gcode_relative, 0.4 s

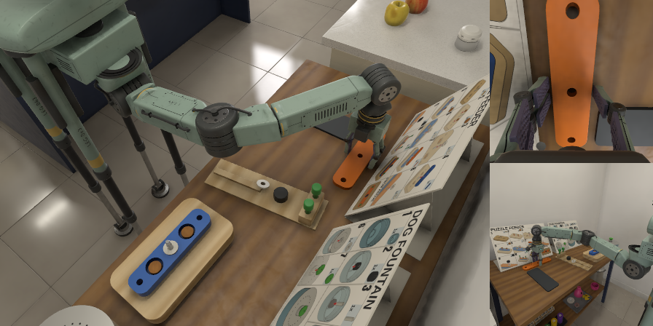R 818 252 871, 0 1 -100, -100 0 0, 63. Base. Camera 993 -408 1689, -41 45 -80, 80 59 -8

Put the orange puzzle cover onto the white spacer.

G91 G1 X0.0 Y0.0 Z-0.9 A0.0 B0.0 C0.0 S48.1
